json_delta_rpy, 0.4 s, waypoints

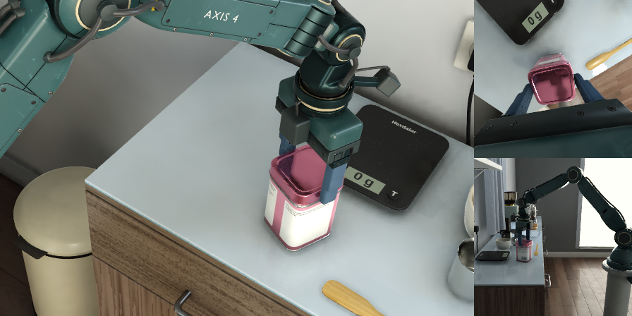R 479 -230 113, 0 0 -100, -42 -91 0, 81. Camera -175 -497 850, 60 34 -72, 55 -83 7

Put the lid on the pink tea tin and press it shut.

{"arm": {"position": {"x": 0.0, "y": 0.0, "z": -1.0}, "grip": 1.00}}
